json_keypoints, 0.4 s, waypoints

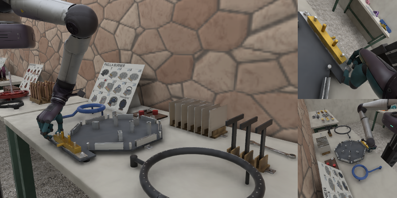R 181 -51 840, 0 1 -100, -76 -65 0, 10, tips 18 29 106, 18 64 108, 6 44 70, -10 40 61, -22 40 55. Base. Camera 157 -1024 1189, 41 89 -22, 91 -42 -2
{"arm": {"points": [181.5, -51.9, 960.5, 192.5, -40.9, 840.6, 169.7, -60.5, 840.4], "thumb": [17.9, 29.2, 106.3], "index": [17.8, 64.3, 107.9], "middle": [6.2, 44.1, 70.0], "ring": [-9.9, 39.9, 61.5], "little": [-21.7, 39.8, 55.3]}, "base": [0.0, 0.0, 0.000]}

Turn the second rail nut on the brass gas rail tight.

{"arm": {"points": [183.2, -50.9, 961.7, 188.1, -36.7, 841.7, 177.2, -64.3, 841.7], "thumb": [17.9, 29.1, 106.0], "index": [17.7, 64.3, 107.8], "middle": [6.2, 43.2, 73.4], "ring": [-9.8, 39.9, 64.5], "little": [-21.1, 38.8, 60.0]}}
